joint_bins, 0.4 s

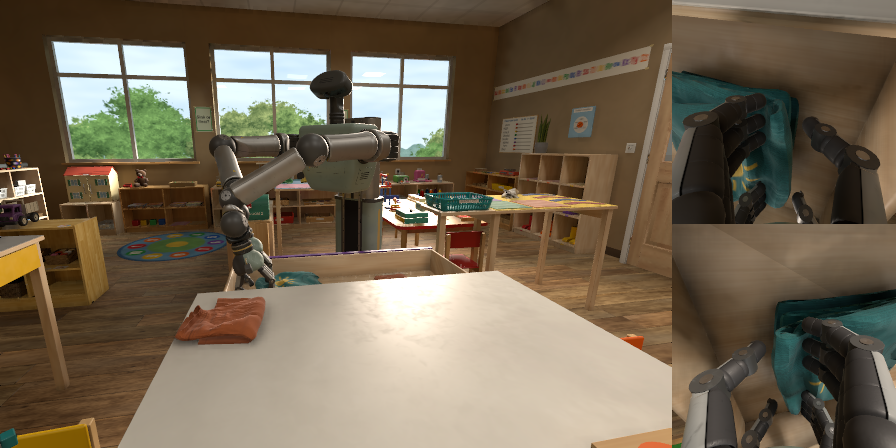R joints 92 12 -121 85 -47 15 24, 515 15 725, -11 26 -96, -77 59 25, 37, tips 0 -28 145, 23 27 147, 0 27 147, -23 27 147. L joints 92 -5 -138 52 -68 33 -72, 593 116 724, -18 20 -96, 75 -61 -26, 38, tips 0 29 145, 23 -27 147, 0 -27 147, -23 -26 147. Torso joints 651. Base. Camera 1181 869 1167, -77 -60 -23, -61 79 0

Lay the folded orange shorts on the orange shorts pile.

132 129 131 131 125 130 130 76 128 128 128 128 128 128 128 128 128 128 128 128 134 130 131 133 125 129 128 78 128 128 128 128 128 128 128 128 128 128 128 128 128 128 128 128
